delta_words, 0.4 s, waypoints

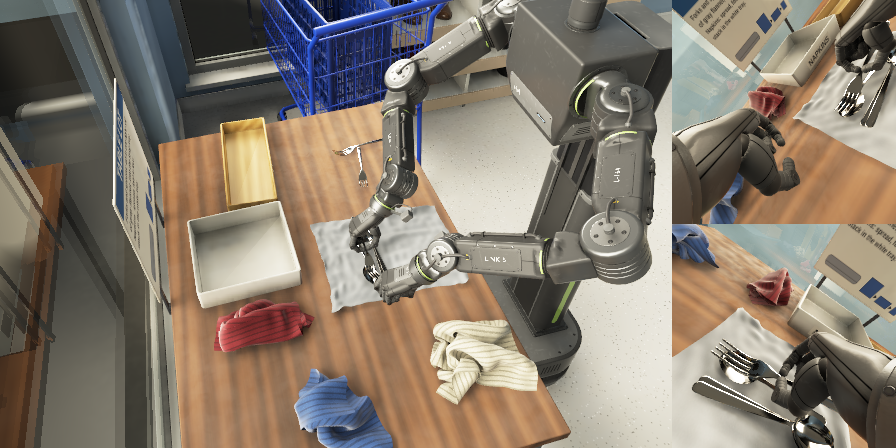R 37 1064 881, 5 98 -18, -97 0 -24, 0, tips 14 30 91, 16 44 92, 6 38 54, -8 36 48, -18 34 44. L 96 1005 700, 0 100 0, 100 0 -9, 10, tips 14 -24 91, 15 -55 92, 5 -37 62, -8 -34 55, -17 -33 49. Base. Camera 1906, -2 74 68, 100 3 0

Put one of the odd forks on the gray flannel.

R down 23 tipaway 0t501503498i500497498m500500500r500500500l500500500 L right 0 close 1t500500500i500500500m500500500l500500500 B500500500
